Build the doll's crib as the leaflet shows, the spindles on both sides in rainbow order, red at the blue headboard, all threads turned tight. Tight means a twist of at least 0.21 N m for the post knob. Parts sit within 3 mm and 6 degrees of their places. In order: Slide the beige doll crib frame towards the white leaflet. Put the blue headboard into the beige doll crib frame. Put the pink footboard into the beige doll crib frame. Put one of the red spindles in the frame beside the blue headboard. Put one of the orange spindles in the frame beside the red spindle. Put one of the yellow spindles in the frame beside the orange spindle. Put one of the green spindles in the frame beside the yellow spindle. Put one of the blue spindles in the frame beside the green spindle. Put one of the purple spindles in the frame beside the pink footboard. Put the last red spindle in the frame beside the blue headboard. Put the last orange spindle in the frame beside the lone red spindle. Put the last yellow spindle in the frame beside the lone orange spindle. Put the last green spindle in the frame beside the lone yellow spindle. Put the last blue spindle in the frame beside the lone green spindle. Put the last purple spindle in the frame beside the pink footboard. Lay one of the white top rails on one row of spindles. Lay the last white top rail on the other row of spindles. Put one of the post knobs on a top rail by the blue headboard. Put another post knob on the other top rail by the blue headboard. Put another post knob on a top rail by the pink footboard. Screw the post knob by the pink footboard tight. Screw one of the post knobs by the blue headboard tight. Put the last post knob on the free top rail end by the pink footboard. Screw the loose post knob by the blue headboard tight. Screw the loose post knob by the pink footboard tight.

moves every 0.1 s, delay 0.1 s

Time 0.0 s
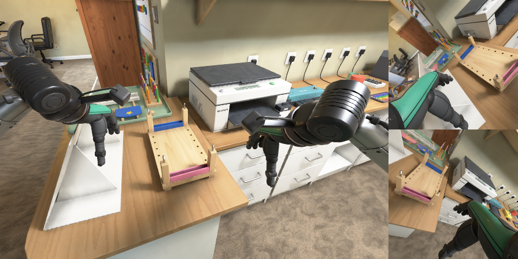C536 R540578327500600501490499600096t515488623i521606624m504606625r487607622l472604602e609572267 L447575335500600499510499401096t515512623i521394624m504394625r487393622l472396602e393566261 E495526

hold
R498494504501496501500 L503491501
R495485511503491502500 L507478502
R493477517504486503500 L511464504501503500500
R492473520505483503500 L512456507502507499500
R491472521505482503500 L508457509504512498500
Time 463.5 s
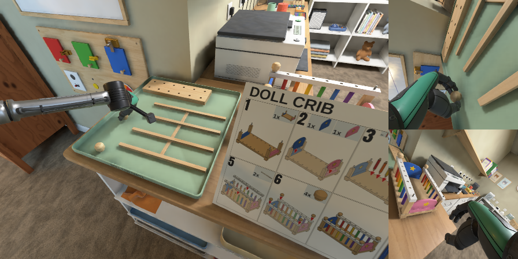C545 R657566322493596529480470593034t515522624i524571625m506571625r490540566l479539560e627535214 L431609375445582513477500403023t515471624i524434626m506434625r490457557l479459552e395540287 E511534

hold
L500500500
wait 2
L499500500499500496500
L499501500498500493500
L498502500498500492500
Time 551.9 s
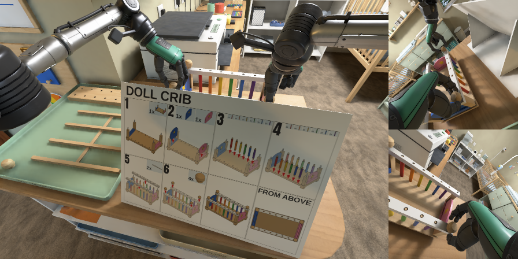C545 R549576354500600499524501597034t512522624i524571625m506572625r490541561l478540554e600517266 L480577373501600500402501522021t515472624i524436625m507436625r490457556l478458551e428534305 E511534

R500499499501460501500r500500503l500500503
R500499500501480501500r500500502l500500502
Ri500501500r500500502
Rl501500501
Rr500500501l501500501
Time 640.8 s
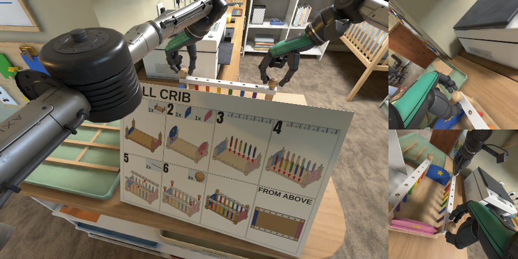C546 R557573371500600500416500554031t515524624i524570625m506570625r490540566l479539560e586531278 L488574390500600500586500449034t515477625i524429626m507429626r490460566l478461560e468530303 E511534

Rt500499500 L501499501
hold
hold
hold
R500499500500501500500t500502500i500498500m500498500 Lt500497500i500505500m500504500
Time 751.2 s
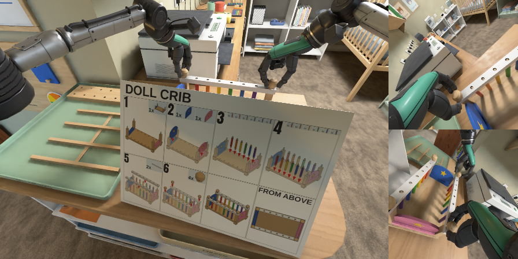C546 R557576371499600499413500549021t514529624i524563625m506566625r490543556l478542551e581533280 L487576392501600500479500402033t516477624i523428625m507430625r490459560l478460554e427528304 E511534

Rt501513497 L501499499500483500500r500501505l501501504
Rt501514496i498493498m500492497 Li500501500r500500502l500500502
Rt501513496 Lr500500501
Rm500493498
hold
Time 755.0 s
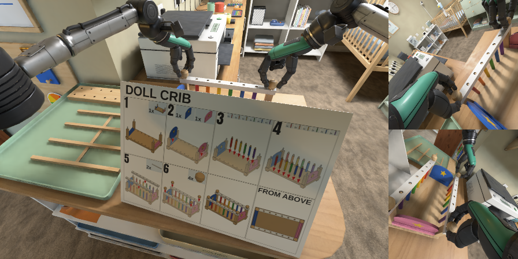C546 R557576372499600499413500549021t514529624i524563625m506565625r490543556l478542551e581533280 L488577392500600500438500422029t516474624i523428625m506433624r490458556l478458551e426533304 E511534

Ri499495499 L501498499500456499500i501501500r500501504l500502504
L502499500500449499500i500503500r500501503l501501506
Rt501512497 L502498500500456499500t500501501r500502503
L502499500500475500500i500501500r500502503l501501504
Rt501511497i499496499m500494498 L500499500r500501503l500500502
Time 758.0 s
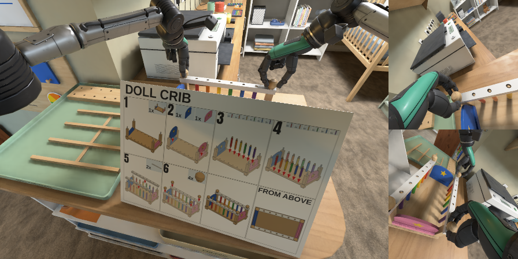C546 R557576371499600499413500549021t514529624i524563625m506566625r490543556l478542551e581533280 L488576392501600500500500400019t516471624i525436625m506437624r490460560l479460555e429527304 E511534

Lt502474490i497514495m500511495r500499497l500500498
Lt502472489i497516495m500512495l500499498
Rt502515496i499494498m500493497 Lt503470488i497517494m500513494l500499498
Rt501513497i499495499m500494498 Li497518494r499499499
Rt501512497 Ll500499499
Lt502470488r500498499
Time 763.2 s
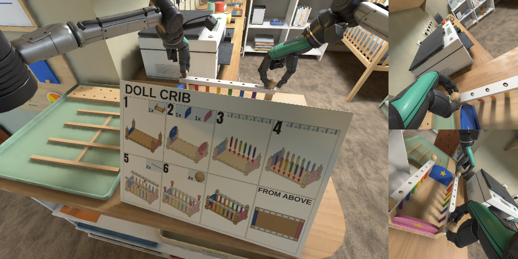C546 R557576372499600499413500549021t514529624i524563625m507566625r490543556l478542551e581533280 L488576391500600499485499401019t518471624i524438625m506436625r491460557l479460552e426528304 E511534

Rt503515496i499493498m500492497 L498500501501542500500t497473490m500512495r499499499l500499499
Rt503516495 L499500501501528500500
Rt503517495 Lt489476490m500509496r499498499
Lt487477491
L499500500500501500500
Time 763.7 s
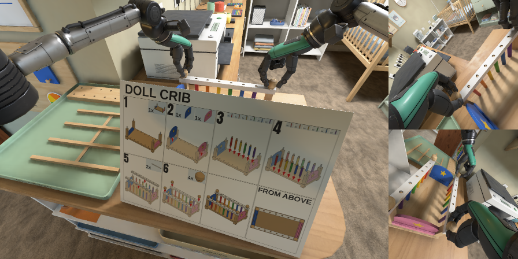C546 R557576371499600499413500549020t515529624i524563625m507566625r490543556l478542551e581533280 L488576392500600500442500418017t524469624i523436625m505438625r490458556l478458551e425532304 E511534

Lt486477491m501509496
Rt502515496i498492498m499491497
Lt494489497i500507498m501505498
L499500500500500500500t501500500i500500501m499501500e500496500
L499500500500499500500t501501500i500499500m499500500
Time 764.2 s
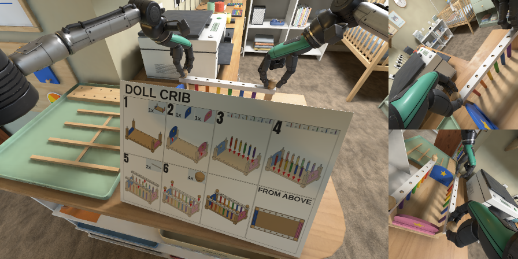C546 R557576371499600499413500549020t515530624i524563626m506566625r490543556l478542551e581533280 L488576392500600500442500418019t525470624i524435626m505437625r490457556l478458551e425532304 E511534

Lt499501500i499498500m499499500
Rt502513496i499493498m500492497 L499501500500499500500t499502499i499498499m500498499
L500500500500498500500t499502500i500498500m500498500
L501500499499489500500t495506500i500495500m501494500r500500503l500501503
L502499498499474500500t493505501i501494500r500501504
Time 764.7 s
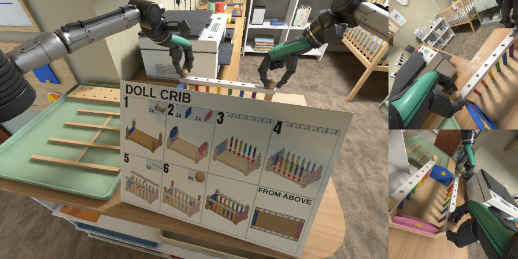C546 R557576371499600499413500549020t515529624i524563626m506566625r490543556l478542551e581533280 L488577392500600500448500415027t523474624i523431626m505433625r490458557l478459551e425531304 E511534

Rt501509497i499495498m500494498 L502499498500462499500t493504500i501498499r500502507l501502506
L502498498500457499500m501499500l500501503
Rt501510497 L502499499500465500500t497500500i500501500r500499503l500500503e517490503
Rt501513497i499494499m500493498 L501499499500481500500r500500502l500500502
Rt502516496i499493498m500492497 L500499500t499500500r500500502
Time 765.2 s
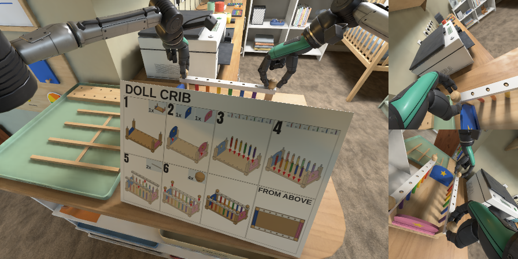C546 R557575371499600499413500549021t515529624i524563625m506566625r490543556l478542551e581533280 L488576391501600500502500400033t516477624i524429625m506429625r490459564l478460557e429526304 E511534

Rt502517495i498492498m500491497 L499499500500499501500l501500501
Lr500501501l501500501
Rt502516496
Rt501515496m499492497
Rt501514496i499493498
Rt501513496m500493497 L501500499
Rt502511497i499495498m500494498
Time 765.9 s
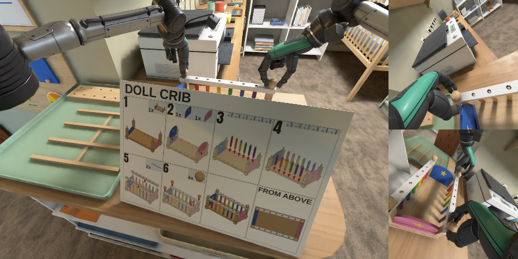C546 R557575371499600499413500549020t514529624i524563625m506566625r490543556l478542551e582533280 L488576391500600500503500400033t515477624i524429625m506429625r490460566l479461559e430526304 E511534

Rt502510497
Ri499495499
Rt501512497
Rt501513496i499494498m500493497
Ri499494498 Lt500498500i500502500m500502500
Rm500493498 L500499500t500492500i500508500m500508500
L500499500500501500500t500497500i500502500m500501500
Rt502514496i499494498 L500499499500502500500t501486496i499506498m500506497r500499498l500500499
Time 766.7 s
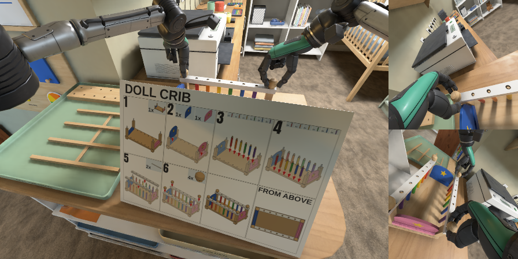C546 R557575371499600499413500549021t514529624i524563625m506566625r490543556l478542551e581533280 L488576391500600500503500400025t515472624i524433626m506433626r490460566l479461559e430526304 E511534

L500500499500502499500t502475491i498512496m499512495r500500497l500500497
L500499499500502499500t503471488i498515495m499514494r500500497
L500499500500502500500t503471488i498517495m500516494r500500497l501499498
Lt503470488m500516494r500500497l501499498
L501499500t503469486i498518494m500517493r500500497l501499498
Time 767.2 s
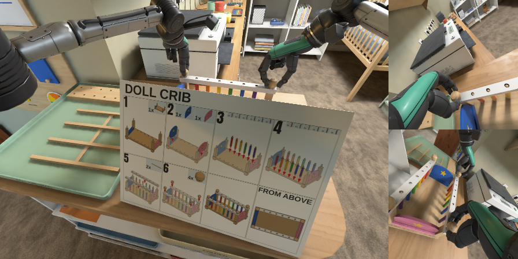C546 R557575371499600499413500549020t514529624i524563625m506566625r490543556l478542551e581533280 L488576391500600500500500400019t516469623i524435625m506435625r490460561l479460555e429526304 E511534

Lt503468486r500500497l500500498
Lt504467485r500499497l500500498
Ll500500498
Lt504466484i496518494m499518492r500499498l500499498
hold
L500499500500509500500
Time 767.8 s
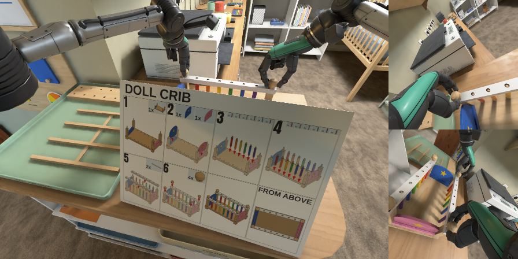C546 R557575371499600499413500549020t514529624i524563625m506566625r490543556l478542551e581533280 L488576391500600500500500400018t515468623i524435625m505435625r490459557l478459551e429526304 E511534

L499500501500525500500t504467485r500499499
L498500501500538500500t504468485m501517493
L498500501501544501500e491511499
Rt501516496m500492497 L499500501501536500500t497469486m501514494r499499499
Rt502518495i499493498 L501500500501520500500t492470486i498519493m501512494
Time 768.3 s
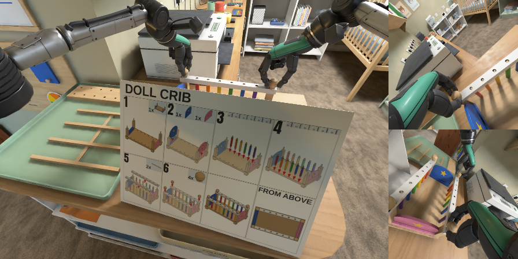C546 R558575371500600499413500549021t515529624i524562625m506565625r490543556l478542551e582533280 L488576392500600500450500413017t525468623i523434625m505439624r490458556l478458551e425530303 E511534

Rt502520494i499492498m500491496 Lt490471487m501510495
Rt502521493 Lt489472487i499518493m501509495
Rt502520494 Lt488472488i499518494
Rt502519494i498493498m500492497 Lt496479493i499513496m501507497
Rt501518495 L501500499500500500500t496493498i498505499m501503499
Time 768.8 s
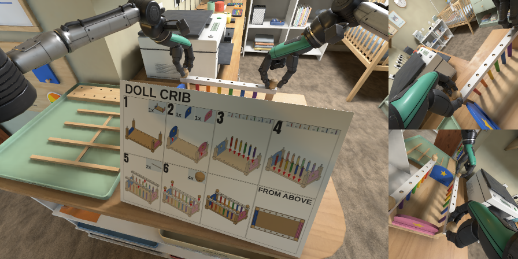C546 R558575371500600499413500549020t515529624i524562625m506565625r490543556l478542551e582533280 L488576392501600500442500419017t525468623i525434625m505438624r490457556l478458551e425531304 E511534

Rt501517495i498494498 L501500499500499500500t500501500i499499500m500501500
Ri499494498m500493497 Lt500501500i499499500m500499500
L500500499499499500500t500502500i499498500m500498500
Rt501516495 L500500499500498500500t500502500i499498500m500498500
L500500500500495500500t498505500i500495500m500495500r500501501l500501501
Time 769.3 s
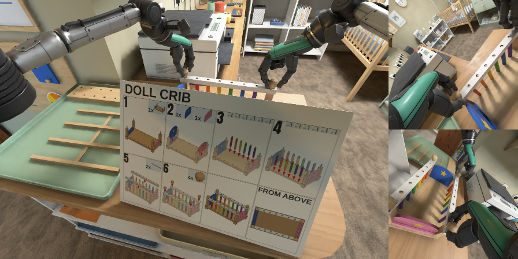C546 R557575371499600499413500549020t514529624i524562625m506565625r490543556l478542551e581533280 L488576392501600500443500418022t525471623i523431625m504436625r490457556l478458551e425531304 E511534

L500499499500482500500t495505501i501497500m501494500r501503503l500501504
Rt502517495m500492497 L500499499499467500500t493504501i501500500r500502506l500501503
L501498499500458500500t494503501r500501504l501501505
Rt502518494 L501499499500458500500t496501500i500501500m501499500r500500503l501501504e519485503
L501499499500472500500t497501500r500500502l501501504
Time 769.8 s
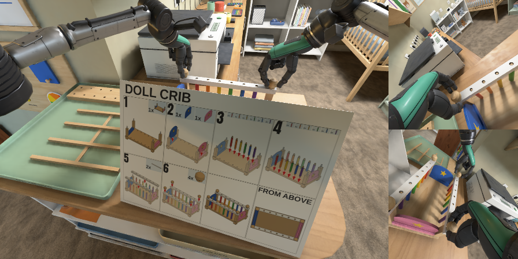C546 R557576371499600499413500549020t514529624i524562625m507565625r490543556l478542551e581533280 L488576391501600499493500400033t517477625i524430625m506429625r490460562l478460557e428526304 E511534

Lr500500502l500500502
L499500500500498500500r500500502
Ri498492498m499491497 Lr500500502l500500501
Lr500500502
Lt500494500i500506500m500505500
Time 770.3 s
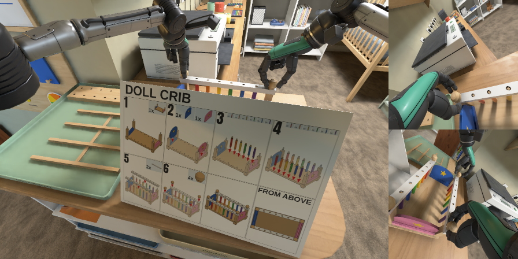C546 R557576372499600499413500549020t514529624i524563625m506566625r490543556l478542551e581533280 L488576391501600500504500400033t515477624i524430625m506429625r490460565l478461560e430525304 E511534

L500500500500501500500t500490500i500510500m500510500
L500500500500502500500t500494499i500502500m500502500
Rt502515496i499494498m500492497 L500500499500502500500t501484495i499507497m500506497r500499498l501500498
Rt501512497i499495499m500494498 L500500499500502500500t503470488i498513495m499512494r500500497
Lt504464483i497519493m499517492r500500497l501500497
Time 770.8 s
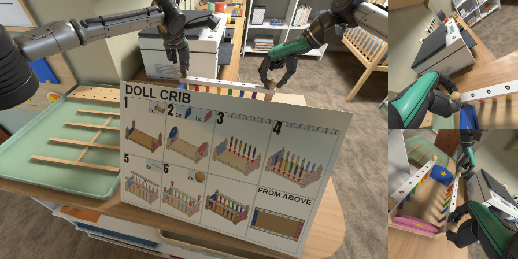C546 R557576372499600499413500549020t514529624i524563625m506566625r490543556l478542551e581533280 L488577391501600500501500400020t516470624i524435625m506434624r490460564l479461559e430525304 E511534

Rt501512497 L500499500500501500500r500500497
Rt501511497 Lt504465483i497520493m500518492r500500497l501500498
Lr500500497l501500498
Ri499496498 Lr500500497l500500498
Rt501510497 Lt503466484m500518493l500500498
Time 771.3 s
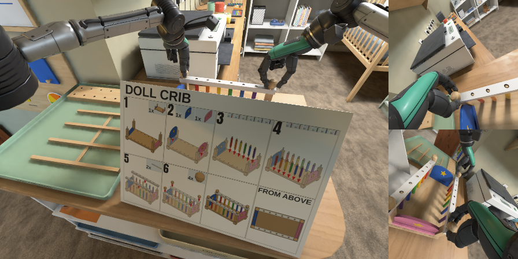C546 R557576372499600499413500549021t514529624i524563626m506566625r490543556l478542551e581533280 L488577391501600500500500400019t516468624i523435625m506434624r490460560l479461555e430525304 E511534

hold
Rt501512497i499494499 Lt503468485i498518493m500517493r500499498l500499498
Rt502515496i499493498m500492497 L500499500500503500500t502469486i498517494m499516493
Rt502516496 L500499500500518500500t502470487i497516494m499515493
Rt502515496 L499500500500533501500t501471488m499515494r499499499l500499499
L498500501501542501500i497515495m500514494
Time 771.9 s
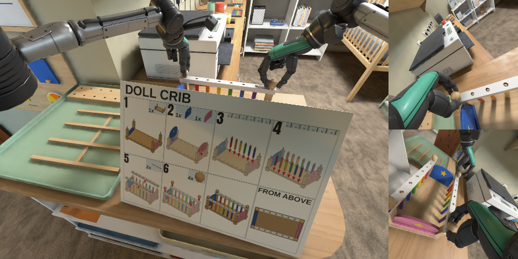C546 R557576372499600499413500549020t514529624i524563625m506566625r490543556l478542551e581533280 L488576391500600499485500401018t518469624i524436625m505435624r490459557l479460552e427527304 E511534

L498500501501542500500
Rt501513496i499494498 L499500501501528500500t494472488i498517494m501512495r500498499l500499499
Rm500493498 L499500501500512500500t492473488
L499500500t489473488m501511495
Ri499494499
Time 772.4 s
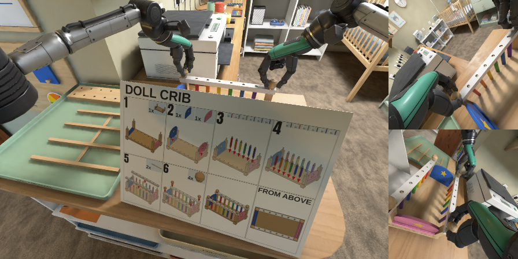C546 R557576372499600499413500549020t514529624i524563625m506566625r490543556l478542551e581533280 L488576392501600500442500419016t524467623i524436625m505437624r490457555l478458551e426532304 E511534

Lt488473488
Lt495487496i499508498m501506498
L499500500500500500500t501500500i500501500m500501500
L499500499500499500500t500501500i500499500m500499500
Rt501511497i499495498 L500500499t499501500i500499500m500498500
L500500499500499500500t498502500i500498500m500498500
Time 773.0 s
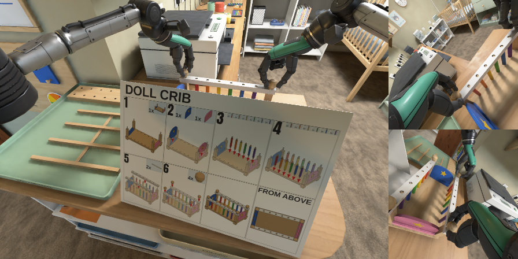C546 R557576372499600499413500549020t514529624i524563625m506566625r490543556l478542551e581533280 L488576392501600500443500418021t525469624i524433625m505435624r490457555l478458551e425531304 E511534

L500500500500498500500t499502500i499498500m500498500
L500500500500489500500t495507500i499495499m501494500r500502504l501502503e499492499
L501499499499474500500t493506501i500496500r500501503l500501503
Rt501512497i499494499 L502498498500462499500t493505500i500498500m501497500r500502506l501502505
L503498498500457499500i500501500r500501504l500501504
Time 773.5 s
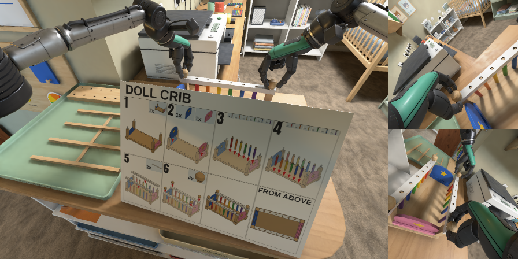C546 R557576372499600499413500549020t514529624i524563625m506566625r490543556l478542551e581533280 L488577392501600500479500402033t517477624i523428625m506429624r490459561l478460555e426528304 E511534

L502499499500465500500t497501500i500501500m501500501l500500502
L501499500500481500500r500500502l500500502
Lr500500502
L500499499500499500500r500500502
Lr500500502l501500502
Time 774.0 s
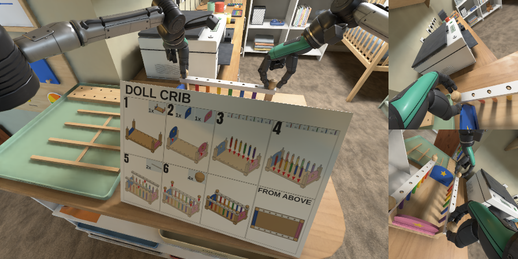C546 R557576372499600499413500549020t514529624i524562625m506565625r490543556l478542551e581533280 L488576391501600500504500400034t515478624i524429625m507429625r490460564l478460558e430526304 E511534

Lr500500502
Lt500498500i500502500m500503500
Rt501511497i498495498m501494497 L500500500500501500500t500492500i500508500m500509500
Lt500497500i500502500m500502500
L500500500500502500500t501486496i499506498m499506497r500500498l500500499
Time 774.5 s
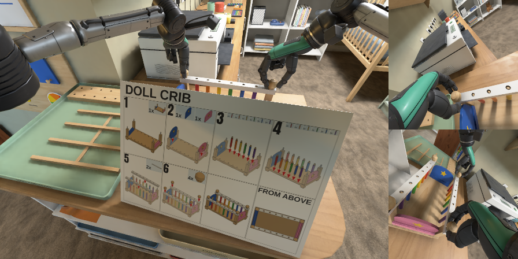C546 R557576372499600499413500549021t514529624i524563625m507566625r490543556l478542551e581533280 L488576392501600500503500400025t515472624i524433626m507433626r490460566l479460559e430526304 E511534

Rt501513497 Lt503474490i498512496m499512494r500500497l500500497
Rt501515496i499494498m499492498 L500499499500502500500t504465484i498518494m499517492r500500497
Ri499493498 L500499500t504468485r500500497l501500498
L500499500500501500500t503467484i498519493m500518492r500500497l501499498
Rm500492497 L501499500r500500497l501499498
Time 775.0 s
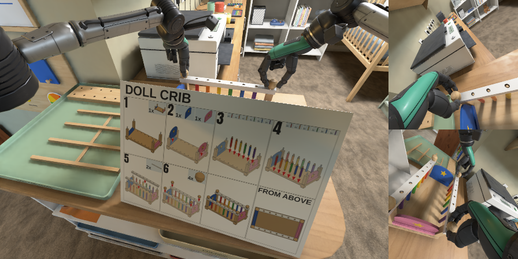C546 R557576372499600499413500549020t514529624i524563625m506566625r490543556l478542551e581533280 L488577391501600500500500400019t516468623i524434625m506434624r490460561l479460556e429526304 E511534

Lr500500497l500500498
Lt503467484l500500498
Rt502513496i499495498m500493497 Lr500499497l500500498
hold
Ll500499498
Rt501515496i499494499 L500499500500510500500
